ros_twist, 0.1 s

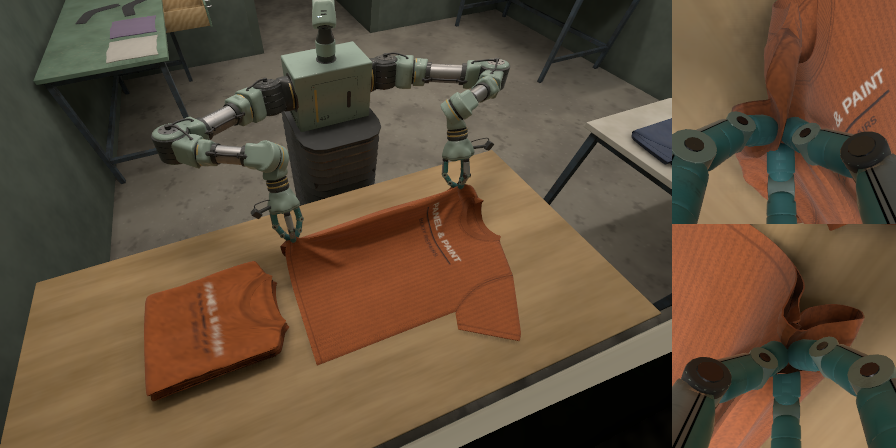R 507 -290 124, 48 -1 -88, -88 0 -48, 2, tips 0 -5 147, 8 7 146, -9 8 146. L 506 278 125, 48 1 -88, 88 0 48, 3, tips 0 6 147, 9 -7 146, -9 -7 146. Base. Camera 1070 -347 893, -58 20 -79, 35 94 -2

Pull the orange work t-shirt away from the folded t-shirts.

right_twist: {linear: {x: -0.041, y: -0.001, z: -0.033}, angular: {x: 0.02, y: -0.19, z: -0.08}}
right_gripper: {position: 0.039}
right_thumb: {thumb_x: 0.000, thumb_y: 0.000, thumb_z: 0.000}
right_index: {index_x: 0.000, index_y: 0.000, index_z: 0.000}
right_middle: {middle_x: 0.000, middle_y: 0.000, middle_z: 0.000}
left_twist: {linear: {x: -0.039, y: 0.000, z: -0.042}, angular: {x: 0.02, y: -0.19, z: -0.02}}
left_gripper: {position: 0.035}
left_thumb: {thumb_x: 0.000, thumb_y: 0.000, thumb_z: 0.000}
left_index: {index_x: 0.000, index_y: 0.000, index_z: 0.000}
left_middle: {middle_x: 0.000, middle_y: 0.000, middle_z: 0.000}
cmd_vel: {linear: {x: 0.000, y: 0.000}, angular: {z: 0.00}}
